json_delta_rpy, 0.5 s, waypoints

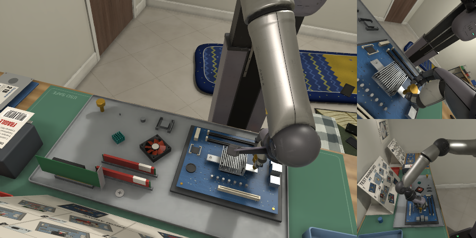R 485 -139 876, 0 0 -100, -96 27 0, 18, tips 14 24 104, 20 55 105, 4 55 105, -9 36 47. Base. Camera 832 -347 1361, -69 4 -73, 0 100 6

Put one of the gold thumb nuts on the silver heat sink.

{"arm": {"position": {"x": -0.3, "y": 0.8, "z": -3.9}, "grip": 0.04, "thumb": {"thumb_x": -0.7, "thumb_y": 15.2, "thumb_z": -4.8}, "index": {"index_x": -1.3, "index_y": -7.5, "index_z": -1.9}, "middle": {"middle_x": 0.0, "middle_y": -7.4, "middle_z": -2.6}, "ring": {"ring_x": 0.0, "ring_y": 0.0, "ring_z": -0.1}}, "base": {"forward": 0.0, "left": 0.1, "turn_left": 0.0}}
